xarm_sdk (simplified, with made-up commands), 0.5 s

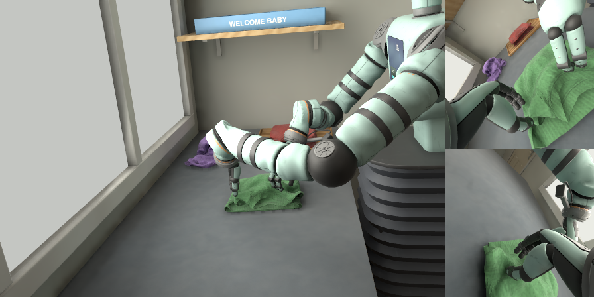R 387 88 830, 1 -1 -100, 71 71 0, 26, tips 12 20 104, 18 59 105, 3 59 106. L 523 112 828, 0 0 -100, -17 99 0, 26, tips 13 -20 105, 18 -58 105, 3 -59 105. Base. Camera 323 1092 1290, 21 -92 -32, -98 -19 -9
right.set_servo_cartesian([387.5, 88.0, 830.3, -179.9, 0.5, 135.0])
right.set_gripper_position(278)
right.move_thumb(12.4, 19.6, 104.5)
right.move_index(17.7, 58.6, 105.1)
right.move_middle(3.2, 58.5, 105.5)
left.set_servo_cartesian([523.1, 111.7, 828.0, 179.9, 0.0, -170.2])
left.set_gripper_position(277)
left.move_thumb(12.7, -19.6, 104.7)
left.move_index(17.9, -58.4, 105.1)
left.move_middle(3.4, -58.6, 105.2)
base.move(0.0, 0.0, 0.0)

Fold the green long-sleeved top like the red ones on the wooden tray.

right.set_servo_cartesian([385.1, 71.6, 870.2, -179.9, 0.5, 134.5])
right.set_gripper_position(275)
right.move_thumb(12.4, 20.0, 104.5)
right.move_index(17.7, 59.3, 105.5)
right.move_middle(2.9, 58.7, 104.8)
left.set_servo_cartesian([524.7, 128.4, 867.0, 179.9, 0.0, -170.8])
left.set_gripper_position(281)
left.move_thumb(12.6, -19.5, 104.5)
left.move_index(17.9, -58.9, 105.6)
left.move_middle(3.4, -59.2, 105.4)
base.move(0.0, 0.1, 0.0)
